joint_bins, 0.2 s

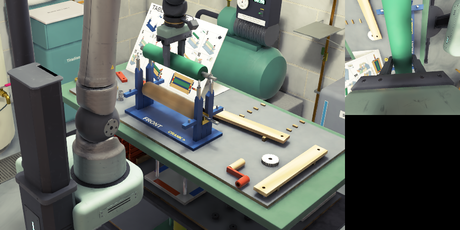R joints -4 2 11 114 -1 64 106, 420 100 245, 0 0 -100, -100 0 0, 50. Torso joints 526. Base. Camera -645 -963 904, 62 61 -50, 71 -70 2

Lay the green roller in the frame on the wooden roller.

127 135 128 139 126 111 130 93 128 128 128 128
